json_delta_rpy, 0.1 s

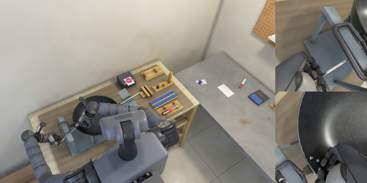R 515 123 178, -7 87 -49, 31 -44 -84, 3, tips 17 34 106, 18 61 108, 6 43 74, -10 40 66, -21 39 60. L 501 244 109, -65 -52 -56, -75 31 58, 0, tips 17 -41 105, 19 -56 107, 7 -45 63, -10 -43 56, -22 -41 51. Base. Camera -297 180 1478, 52 -33 -78, -51 -86 2

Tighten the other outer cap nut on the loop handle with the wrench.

{"right": {"grip": 0.00}, "left": {"grip": 0.01}}
